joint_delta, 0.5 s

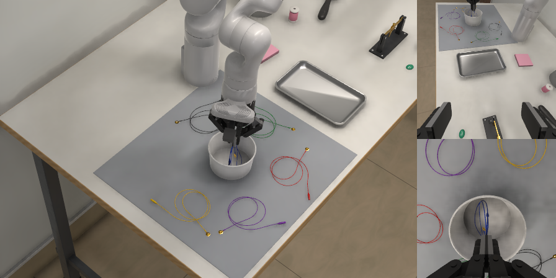R joints 13 34 67 130 -46 46 23, 311 -507 98, -1 0 -100, -89 -45 0, 0. L joints 2 29 -6 101 -46 73 119, 415 72 245, -28 -69 -66, -95 27 12, 85. Camera 900 -1356 1322, -39 50 -77, 76 65 3

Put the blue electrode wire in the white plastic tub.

R425519435535430443590500 L500501500499500501500500
